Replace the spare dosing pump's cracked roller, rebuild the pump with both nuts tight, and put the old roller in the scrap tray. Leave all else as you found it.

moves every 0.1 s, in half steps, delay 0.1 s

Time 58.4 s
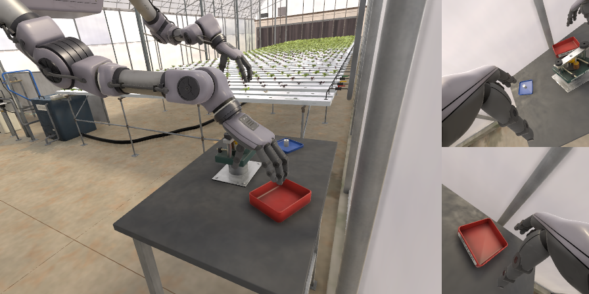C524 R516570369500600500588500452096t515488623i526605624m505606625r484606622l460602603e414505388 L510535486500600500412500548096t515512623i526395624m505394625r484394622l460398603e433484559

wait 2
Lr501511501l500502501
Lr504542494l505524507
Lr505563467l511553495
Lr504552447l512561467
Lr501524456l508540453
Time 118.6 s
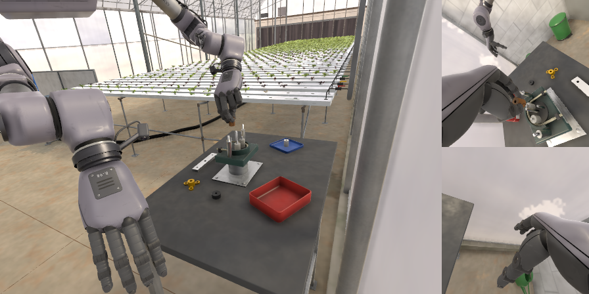C524 R463570316500600500556500417096t515488623i526605624m505606625r484606622l460602603e382505380 L504554423519598491541500591012t515467624i522440625m505440625r488459557l473461553e474489521

L548504425500474500500
L552524418500468500500
L555536416500466500500t501491498i500504499m500505498r500499499l500499499
L551548417500464500500
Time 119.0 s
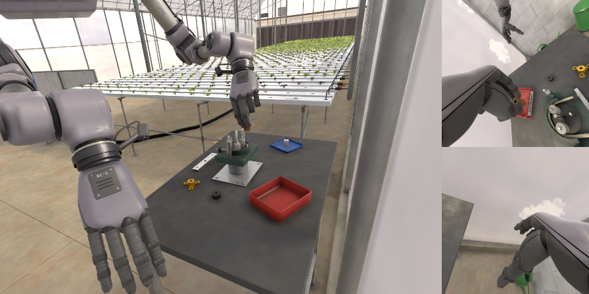C524 R463570316500600500556500417096t515488623i526605624m505606625r484606622l460602603e382505380 L515555407520598495522500598012t515467624i522440625m505440625r488458556l472460551e468506502

L551556417502462499500
L548560420501464497500t501490497i500505499m500506498
L547564423501466497500
L542562433502472496500
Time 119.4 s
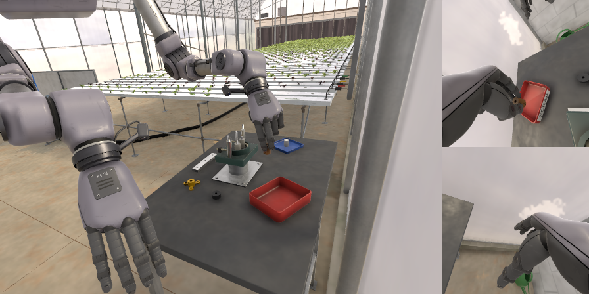C524 R463570316500600500556500417096t515488623i526605624m505606625r484606622l460602603e382505380 L526567390519598501495500600011t515467624i522441625m505440625r488457556l472460550e461516474

L537560441501476495500
L528556453500482496500
L519548465501488497500
L512540481501494497500
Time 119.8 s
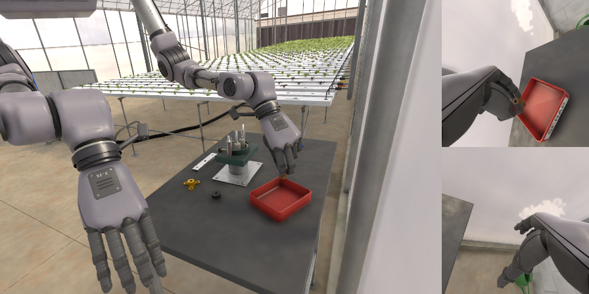C524 R463570316500600500556500417096t515488623i526605624m505606625r484606622l460602603e382505380 L533579379520598505479500598011t515467624i522441625m505440625r488457556l472460550e461515454

L505528492
L500516500
hold
hold
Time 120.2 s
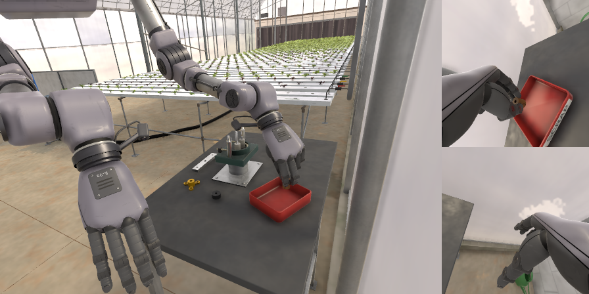C524 R463570316500600500556500417096t515488623i526605624m505606625r484606622l460602603e382505380 L534584377521598505478500597011t515467624i522441625m505440625r488457556l472460550e462513448

hold
L493508504
L489516504
L489526504500498500500
L494532501
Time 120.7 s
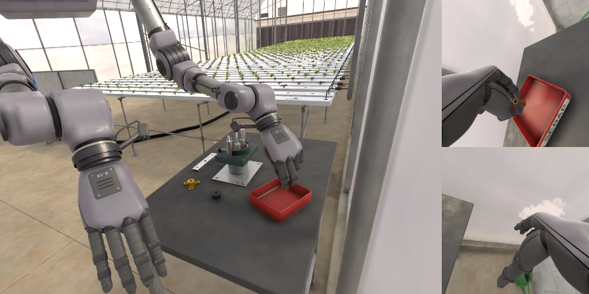C524 R463570316500600500556500417096t515488623i526605624m505606625r484606622l460602603e382505380 L533586378521598505478500597011t515467624i522441625m505440625r488457556l472460550e461514449

L497536499
L500538500
L500532500
L500522500
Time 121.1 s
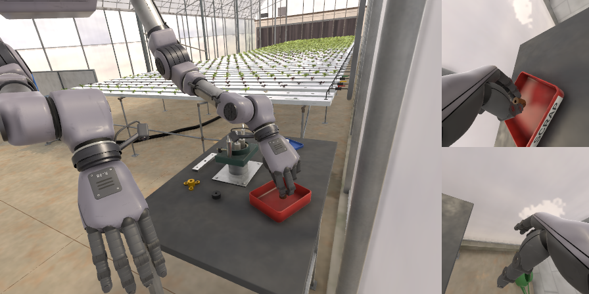C524 R463570316500600500556500417096t515488623i526605624m505606625r484606622l460602603e382505380 L533593378521598505477500597011t515467624i522441625m505440625r488457556l472460550e462512445

L500510500
hold
L500500500
hold
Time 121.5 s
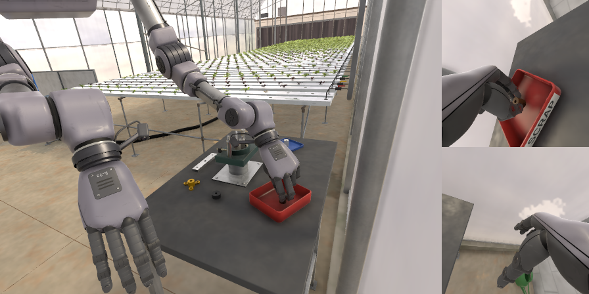C524 R463570316500600500556500417096t515488623i526605624m505606625r484606622l460602603e382505380 L533596378521598505477500597011t515467624i522441625m505440625r488457556l472460550e463512444

Lt500493498i500503499m500505498
Lt500498499i500501499m500502499
Lt500501500i500499500m500499500
hold
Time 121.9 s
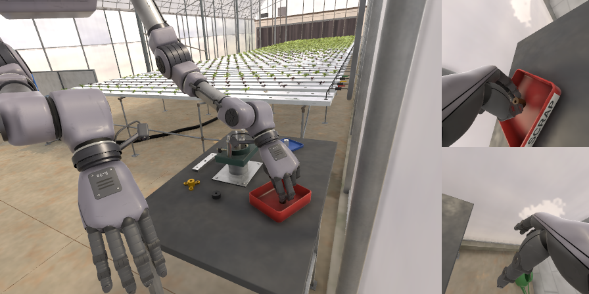C524 R463570316500600500556500417096t515488623i526605624m505606625r484606622l460602603e382505380 L533596378521598505477500597012t515467624i522441625m505440625r488457556l472460550e463512444

Li500499500m500499500
Lt500501500i500499500m500499500
Lt500503500i500497500m500497500
Lt500507500i501493500m500493500r500501503l500501503
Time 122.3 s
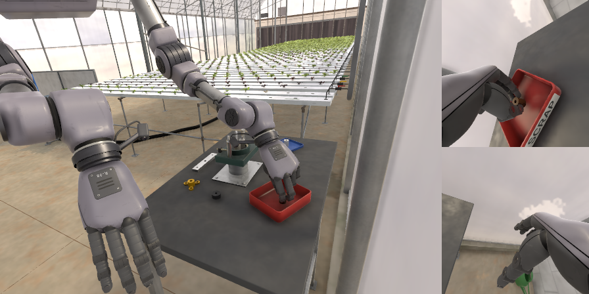C524 R463570316500600500556500417096t515488623i526605624m505606625r484606622l460602603e382505380 L533596378521598505477500597015t515469624i522439625m505438626r488457556l472460550e463512444

L500498500t500505500r500501505l501502505
L500488500m500496500r500501505l501502506
L500474500r500501506l500502505
L501456502r500501505l500501504
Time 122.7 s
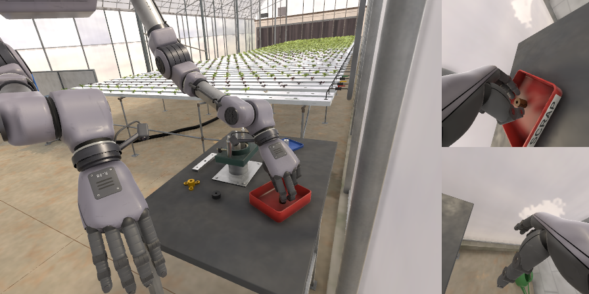C524 R463570316500600500556500417096t515488623i526605624m505606625r484606622l460602603e382505380 L533594378521598505477500597027t515474624i522432625m505432626r488458560l473462556e462512444

L501442506500498500500r500501504
L507432524500496500500
L512424544500494500500r500501501l500500501
L522432568500492500500r500500501
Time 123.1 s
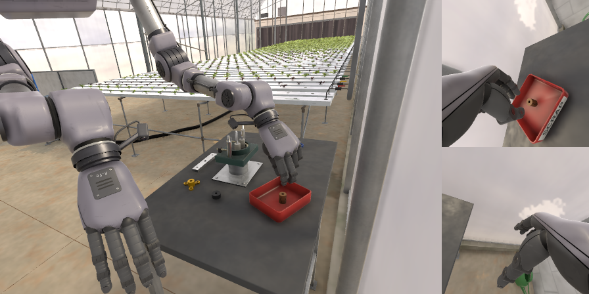C524 R463570316500600500556500417096t515488623i526605624m505606625r484606622l460602603e382505380 L533581381522597506475500597027t515474624i522432625m505432626r489460565l473463559e460515452

L526444587499492503500r500500501
L528460598499490503500
L530470605500488500500
L530482605500488500500
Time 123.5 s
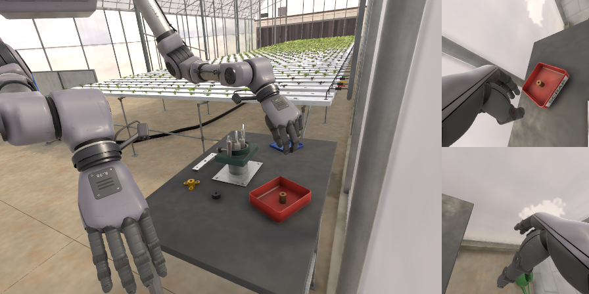C524 R463570316500600500556500417096t515488623i526605624m505606625r484606622l460602603e382505380 L539570400521598507468500595027t515474624i522432625m505432626r489460566l473463559e463515472

L531488607500488500500
L532494604500488500500
L531502607501488502500
L532508609501486502500
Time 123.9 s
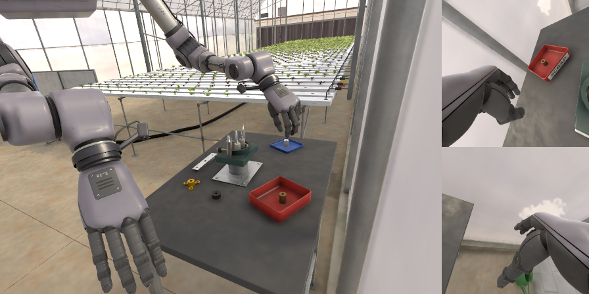C524 R463570316500600500556500417096t515488623i526605624m505606625r484606622l460602603e382505380 L545568423520598508460500592027t515474624i522432625m505432626r489460566l473463559e469508494

L531512607500486500500
L529518604499478498500
L529524599496466498500
L523526582491446493500
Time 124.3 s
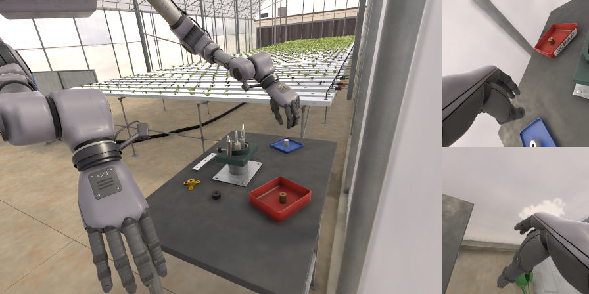C524 R463570316500600500556500417096t515488623i526605624m505606625r484606622l460602603e382505380 L551571445518598511447501585027t515474624i522432625m505432626r489460566l473463559e473497511

L517524564488430491500
L512532556489436493500
L516540558492454495500
L515542549501492497500
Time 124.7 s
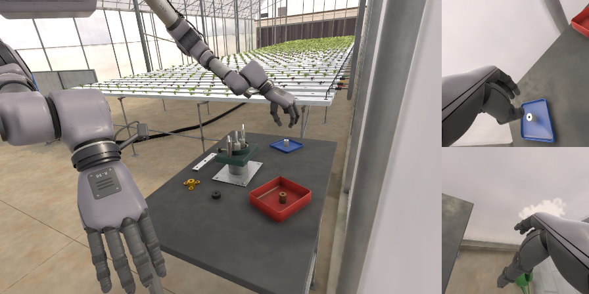C524 R463570316500600500556500417096t515488623i526605624m505606625r484606622l460602603e382505380 L555577460518598511416509554027t515474624i522432625m505432626r489460566l473463559e468499514

L510540533506528503500
L507530519510548506500
L505518509510552506500
L502516503509546504500
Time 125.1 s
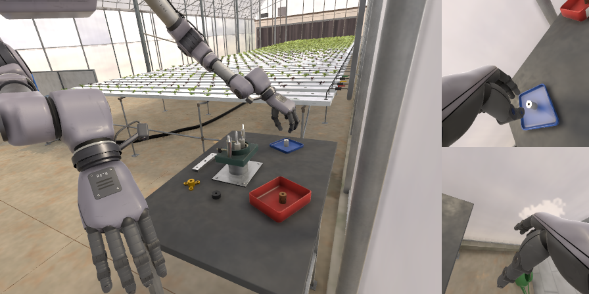C524 R463570316500600500556500417096t515488623i526605624m505606625r484606622l460602603e382505380 L557584467518598512429504570027t515474624i522432625m505432626r489460566l473463559e469499512

L500516500506534503500
L499512498504520502500
hold
L500500500501502502500
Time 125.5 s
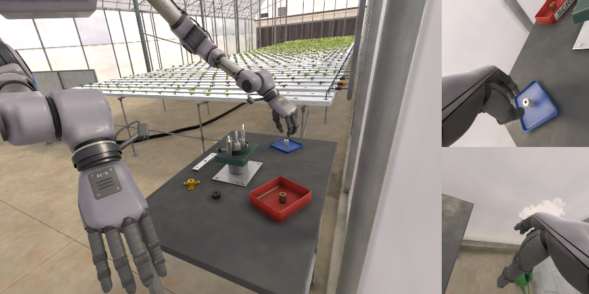C524 R463570316500600500556500417096t515488623i526605624m505606625r484606622l460602603e382505380 L557587467519597512445500583027t515474624i522432625m505432626r489460566l473463559e474497511

hold
hold
hold
L501512497
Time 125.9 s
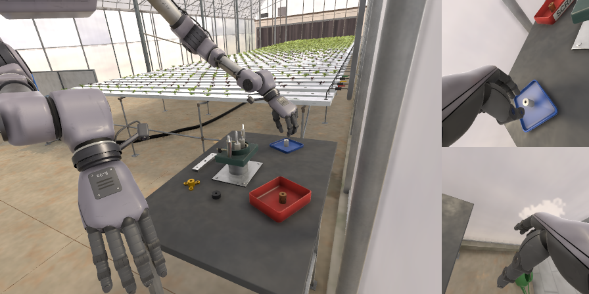C524 R463570316500600500556500417096t515488623i526605624m505606625r484606622l460602603e382505380 L557587467518598512445500584027t515474624i522432625m505432626r489460566l473463559e474497511

L500524496
L499532494
L498532497
L499530498
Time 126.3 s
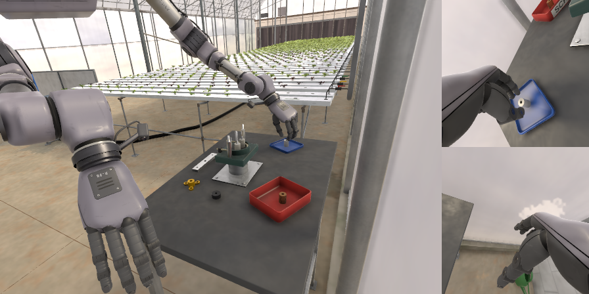C524 R463570316500600500556500417096t515488623i526605624m505606625r484606622l460602603e382505380 L557592466518598512445500584027t515474624i522432625m505432626r489460566l473463559e474500507

L500524500
hold
hold
L500500500
